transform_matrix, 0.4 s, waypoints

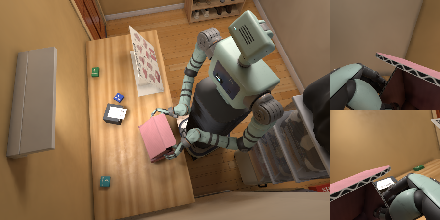R 464 -98 123, 90 22 -39, 31 -93 18, 0, tips 13 31 104, 18 46 105, 3 43 105. L 492 118 121, 81 -44 -39, -54 -82 -19, 21, tips 14 -23 104, 18 -57 105, 3 -56 105. Base. Camera 575 314 1300, -17 -34 -93, -87 49 -2
right matrix: 0.320 0.309 0.896 0.464 0.284 -0.933 0.220 -0.098 0.904 0.184 -0.387 0.123; gripper: 0.000; thumb: 0.013 0.031 0.104; index: 0.018 0.046 0.105; middle: 0.003 0.043 0.105
left matrix: 0.237 -0.538 0.809 0.492 -0.365 -0.821 -0.439 0.118 0.900 -0.191 -0.391 0.121; gripper: 0.021; thumb: 0.014 -0.023 0.104; index: 0.018 -0.057 0.105; middle: 0.003 -0.056 0.105
base: 0.000 0.000 0.000

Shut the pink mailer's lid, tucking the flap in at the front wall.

right matrix: 0.335 0.319 0.887 0.464 0.288 -0.931 0.226 -0.098 0.897 0.179 -0.404 0.122; gripper: 0.001; thumb: 0.010 0.036 0.102; index: 0.018 0.041 0.103; middle: 0.003 0.042 0.105
left matrix: 0.237 -0.537 0.809 0.457 -0.365 -0.822 -0.438 0.125 0.900 -0.191 -0.391 0.128; gripper: 0.026; thumb: 0.012 -0.020 0.104; index: 0.018 -0.059 0.105; middle: 0.003 -0.059 0.105
